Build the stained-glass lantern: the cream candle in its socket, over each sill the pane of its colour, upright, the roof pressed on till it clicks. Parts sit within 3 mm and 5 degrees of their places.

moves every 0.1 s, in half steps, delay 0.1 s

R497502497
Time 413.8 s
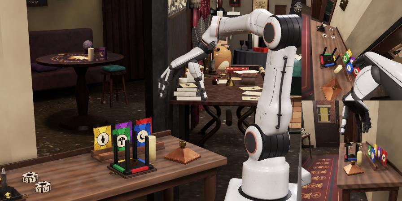C513 R527600712500600500403500525136t521485675i530648677m506649678r482650673l460647646e592531610

hold
Ri501500500m501500500r500485502l500497502
Ri503500500m502500500r501441491l502469509
Rm503500500r502416458l509424494
Ri503501500r503428424l511413455
Rr501467433l506445432
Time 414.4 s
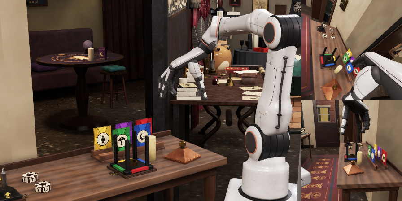C513 R527600712500600500403500525136t521485675i533648677m508649678r484574648l466590650e592531610

Rr501494464l502484451
R496502499l501501481
Ri500499500r501500497l501501494
R489506498t500506502i500494501m500494500l501501495
R477514495t500511502i500489501m500488500l500501496
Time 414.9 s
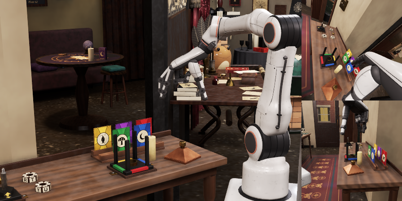C513 R527600712500600500403500525136t521484675i534645678m509649678r486557594l470555588e592531610

R469522495t500511501i500493499m500488500
R466522496t500511500i500496498m500488500
R466522496t500509499i500494498m500488500
R467522494500502500500t500511500i500489500m500488500
R467522494501504501500t500512500i500488500m500488500
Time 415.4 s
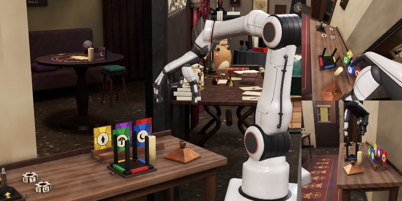C513 R519606711501600499403501525107t522502677i533631678m509629678r486557593l469555585e592531614

R469522495501504501500t500512500i500487500m500488500
R469522495501504501500t500511500i500488500m500488500
R467520494501504501500t500510500i500488500m500488500
R467520494t500510500i500489500m500495500
R467522494500504500500t500510500i500495500m500495500
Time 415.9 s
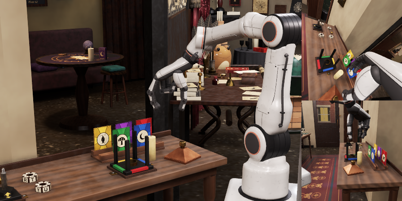C513 R511611710500600500404501528071t522519677i533612678m509611678r486557593l469555585e592531616

R467522494t500498500i500499500m500499500
R467522494501504501500t500504499i500497499m500494499r500500499l501500498
R469522495501504501500t500501500i500498500m500497500r500500501l501500499
R469524495501504501500t500506500i500498500m500498500r500501500
R469524495501504501500t501514499i500494500m500494499r500501497l500501497
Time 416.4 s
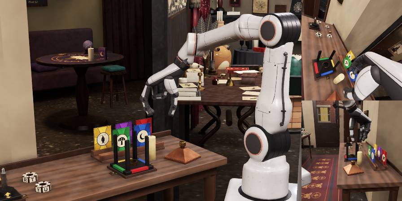C513 R503616710501600500405501532059t522526676i533606678m509605678r486557593l470555584e591530620

R472528495501504501500t500503500i500499500m500499500r500501500l500500501
R476530494500504500500t499498500i500501500m500501500r500500501l500500501
R480532495499504501500
R486534498500504503500
R491538497501504501500
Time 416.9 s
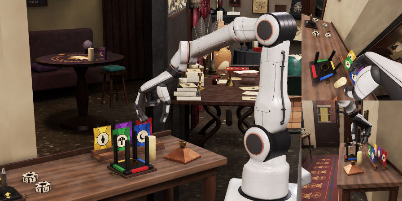C513 R498623709500600499406501535055t521529676i533605678m509605678r486557593l470556584e589530623

R494536497t500499500
R497534497
R496528499500502500500
R499520499
R499512499
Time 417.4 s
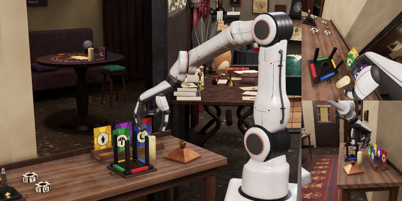C513 R497632709500600500407500537057t521527676i533606678m509605678r486557594l470556585e587530625

hold
hold
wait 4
R494502497
R493504496
hold
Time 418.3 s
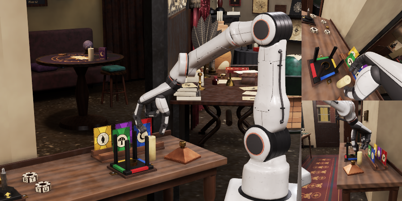C513 R496633709500600500407500537057t521527676i533606678m509605678r486557594l470556585e587530625

hold
hold
R499516499
R499530499
R497536500
R496532499
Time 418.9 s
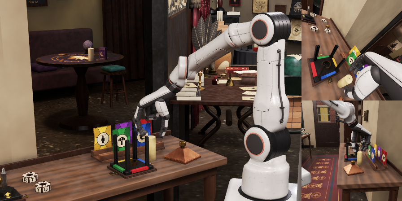C513 R497637709500600500407500537057t521527676i533606678m509605678r486557594l470556585e586530626

R497528497
R497518497
R499510499
hold
R497502497
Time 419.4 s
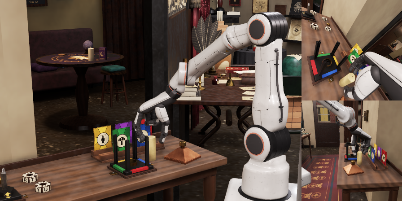C513 R497642709500600500407500537057t521527676i533606678m509605678r486557594l470556585e584530628

hold
Rt502510500i497495501m497494501
Rt500511501i499495501m497495501
Rt502520498i499489498m498490497
Rt502521496i500489498m499490497
Rt503522495i500489497m500490496
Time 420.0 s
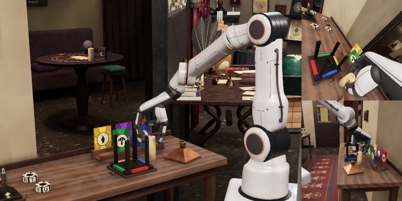C513 R497642709500600500407500537029t523545675i532596677m506595676r486557594l470556585e584530628

Rt503521494i500489497m500490496
Rt502520495m501490496
Rt500520494
Rt499521494
Ri498490498m500492497
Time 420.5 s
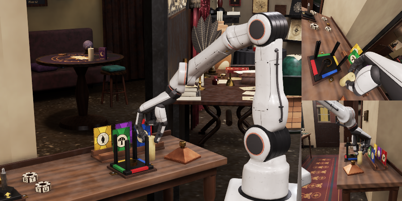C513 R497642709500600500407500537026t523547676i533596677m506593675r486557594l470556585e584530628

hold
hold
R497476497
R497446497
R499416499
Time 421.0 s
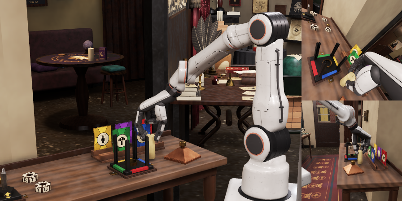C513 R497636708500600500407500537026t522548676i533596677m505594675r486557594l470556585e586530626

R499402499500502500500
R496394499500514500500
R493398493499526499500
R479412472497532497500
R466434454497534497500
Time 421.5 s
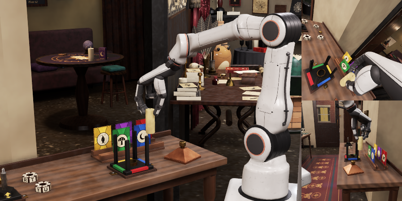C513 R495610706499600499415500552026t522548676i533596677m505594675r486557594l470556585e594531618

R456462442499534499500
R451484432499532499500
R448502430497532500500
R448516430497532500500
R450532431497532500500
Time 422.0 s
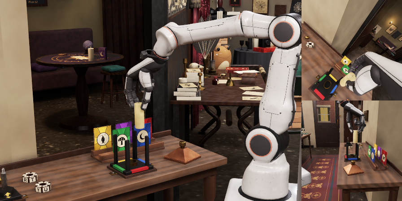C513 R484605691499600498433501574026t522548676i533596677m505594675r486557594l470556585e598531618

R461562448497522500500
R476590473500510500500
R490600490
R496590496
R499564499
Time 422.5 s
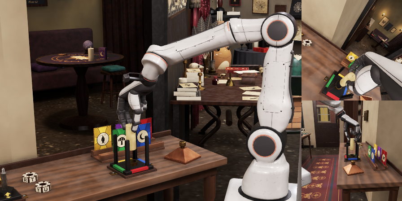C513 R478627682500600498443502582026t522548676i533596677m505594675r486557594l470556585e591530623

R499542499499500501500
R499520499
R499508499
hold
hold
hold
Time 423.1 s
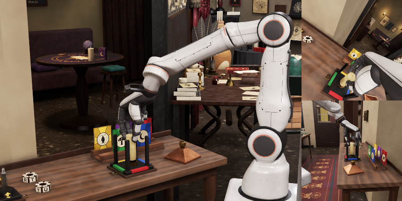C513 R478632682499600497443502582026t522548676i533596677m505594675r486557594l470556585e590530624

R497504500
R499508499499500501500
R499512499
R499512499
R496514499
R496514499
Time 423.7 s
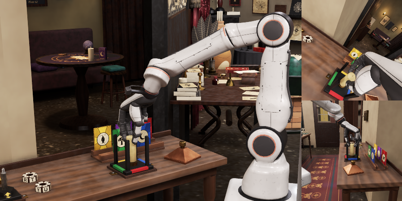C513 R478634682498600496443502582026t522548676i533596677m505594675r486557594l470556585e589530624

R497514497
R497512497
R499512499
R499514499
R499512499
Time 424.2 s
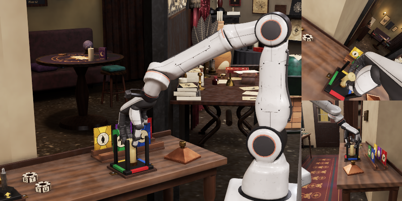C513 R478637682498600496443502582026t522548676i533596677m505594675r486557594l470556585e588530624

R497502497
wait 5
Rt501518494i499490498m501492497
Rt500508498i499496499m500496499
Rt500499500i500501500m500501500
hold
Rt500499500i500502500m500502500
Rt500498500i500502500m500502500
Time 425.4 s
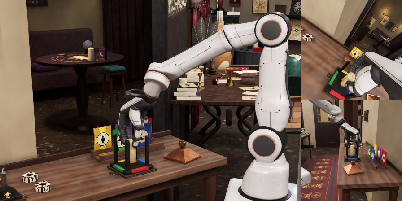C513 R478637682498600496443502582029t522546676i533598678m505595675r486557594l470556585e588530624

Rt500497500i500504500m500504500
Rt500483500i500509500m501511501
Rt499485500i501507500m503510502
Ri501504500m503506502
Ri501499500m503500501
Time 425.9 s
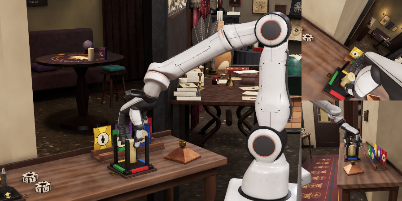C513 R478637682498600496443502582051t522533677i533606678m506605677r486557594l470556585e588530624

Rt500499500i500497500m502498500
Rm501497500
hold
hold
R499478499t500503500i500497500m500497500
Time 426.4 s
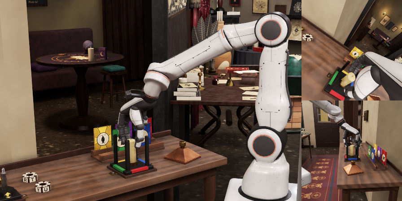C513 R478637682498600496443502582053t521529676i533604678m509603678r486557594l470556585e588530624

R496452502t500509500i500492500m500492500
R485428513t500511500i500489500m500489500
R471426531501500499500t500503500i500499500m500499500
R452450554t501511498i500496499m500495499r500500497l501500497
R439482571503500497500t500502500i500497500m500498500r500500501l501500500
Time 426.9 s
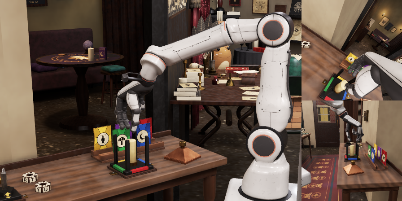C513 R473621689498600497443501582036t521539676i533596678m509596677r486557593l470556584e586530625

R433500580t500505499i500496500m500496499r500500499l501500500
R432502582503500500500t501512497i499493499m500493498r500501497l500500498
R431502583504500501500t500498500i500501500m500501500r500500501l500500501
R432504582t500505499i500497500m500498500r500500499l500500499
R433508580504502501500t499492502i501503501m500503502r500500503l500500502
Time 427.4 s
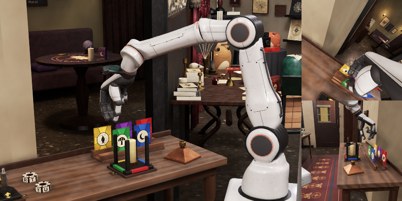C513 R455620711500600498443502582024t522545675i533591677m509591677r486557592l470556584e565534637

R439516574r500500501
R461530548504500501500
R482538519504500501500
R492530503
R496520499
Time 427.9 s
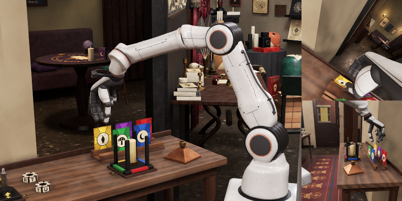C513 R447626723501600500443501582029t521541676i534592678m509592678r486557593l469556584e554539645

hold
hold
hold
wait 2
R499526499
R500546500
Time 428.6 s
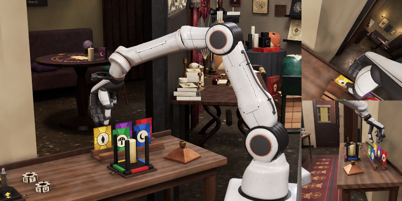C513 R447628723500600500443500582029t521541676i534592678m509592678r486557593l469556584e554539645

R500546500
R499530499
R499516499
hold
hold
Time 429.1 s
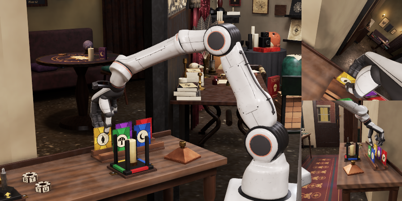C513 R447636723500600500443500582030t521541676i534592678m509592678r486557593l469556584e553540646

hold
Rt501511500i497494499m498491497
Rt503520496i497489497m498489496
Rt503521495i498489497m498489496
Rt504522493i499489496m499489495
Rt503519493i499489495m500490494
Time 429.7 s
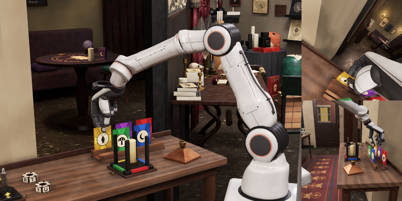C513 R447636723500600500443500582000t524560673i531582675m507581674r486557593l469556584e553540646

Rt503520492i499489496m500490495
Rt503524488i498489495m500490494
Rt502524488
hold
Rm500489494
hold
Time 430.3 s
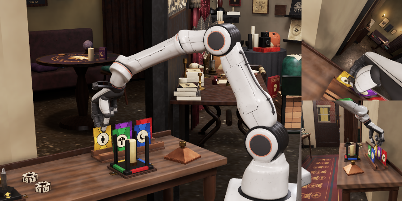C513 R447636723500600500443500582000t524563672i530581674m505581673r486557593l469556584e553540646

hold
R499476499
R499448499
R497418497501498501500
R498404496501496501500
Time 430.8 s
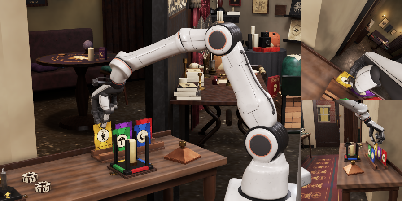C513 R447628723500600500443499582000t524564672i530583675m504580672r486557593l469556584e555538644

R498396496501494501500
R503398491503494503500
R516412474503492503500
R532426454502492504500
R549456433502492504500
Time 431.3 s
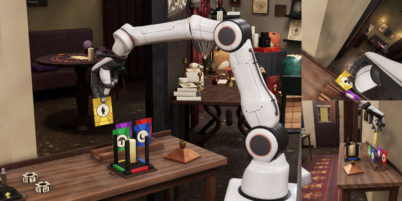C513 R449603720497600503439496579000t524564672i530583675m504579672r486557593l469556584e562535640

R558484420503492503500
R562502416503492503500
R561506417503492503500
R558510420501494501500
R549514433500496500500
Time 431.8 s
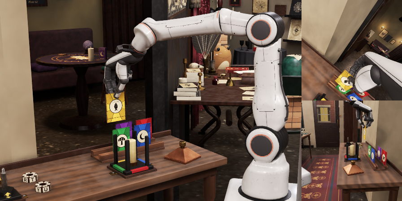C513 R465597700491599506433490574000t524564672i530583675m504579672r486557593l469556584e585530626

R527522459
R507526484
R496524496
R496516499
R497510497
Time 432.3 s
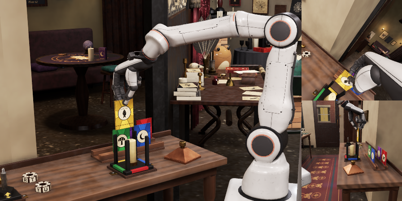C513 R472602691491599506432489573000t524564672i530583675m504579672r486557593l469556584e595530621

hold
hold
hold
hold
R497510500499498501500
R497516500499496501500
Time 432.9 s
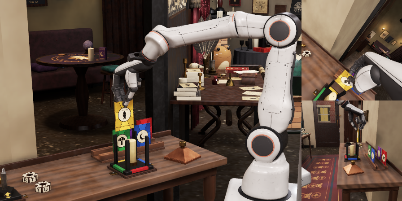C513 R472603691491599505432489572000t524564672i530583675m504579672r486557593l469556584e595530621

R499516499
R497512497
R497510497
R496510499
hold
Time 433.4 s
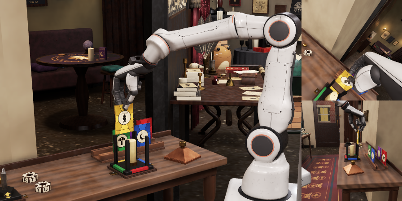C513 R472606691490599505431490572000t524564672i530583675m504579672r486557593l469556584e594530621

R499504499
hold
hold
hold
R497518497
R497534497
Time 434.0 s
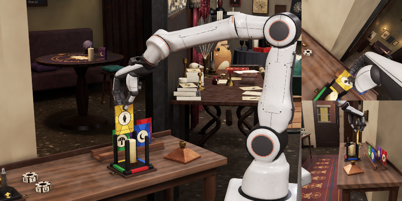C513 R472606691490599505431489572000t524564672i530583675m504579672r486557593l469556584e594530621

R496554499
R496568499
R497578497
R499576499
R499568499
